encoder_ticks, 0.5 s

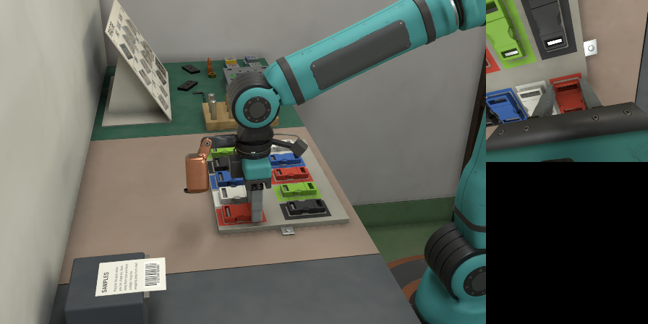R joints 4 -9 123 0 67 1, 532 -35 28, -1 0 -100, 8 100 0, 46. Camera 757 857 614, -20 -86 -47, -97 23 -1
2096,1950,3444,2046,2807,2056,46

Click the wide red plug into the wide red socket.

2097,1942,3452,2046,2798,2055,32
